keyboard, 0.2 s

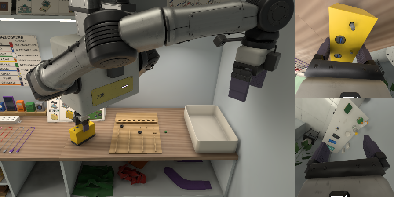R 245 221 482, 0 100 0, 69 0 72, 94. L -416 845 1180, 0 100 0, 80 0 -61, 70. Base. Camera 944, 1 47 88, 100 -2 0

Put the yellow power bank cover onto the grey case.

L> z12
